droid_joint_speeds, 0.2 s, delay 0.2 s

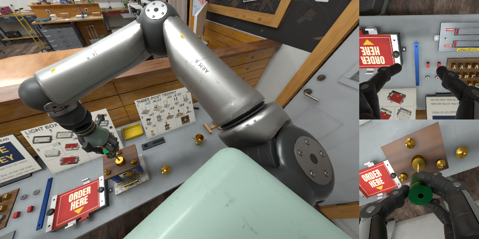R joints 115 3 -112 95 -68 24 -57, 485 36 322, -1 -1 -100, -51 -86 2, 29, tips 0 -23 145, 23 7 147, 0 24 147, -23 6 145. L joints 116 64 -128 87 -76 11 1, 513 500 262, 0 0 -100, 33 94 0, 55, tips 0 37 144, 23 -102 129, 0 -36 147, -23 -103 129. Torso joints 911. Base. Camera 116 -46 786, 51 -42 -75, -63 -77 0

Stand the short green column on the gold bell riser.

[0.00, -0.04, -0.02, -0.02, -0.02, -0.01, 0.00, 0.89, 0.000, 0.000, 0.000, 0.000, 0.000, 0.000, 0.000, 0.000, 0.000, 0.000, 0.000, 0.000, 0.00, 0.01, 0.00, 0.00, 0.00, 0.00, 0.00, 0.56, 0.000, 0.000, 0.000, 0.000, 0.000, 0.000, 0.000, 0.000, 0.000, 0.000, 0.000, 0.000, 0.000, 0.000, 0.000, 0.00]
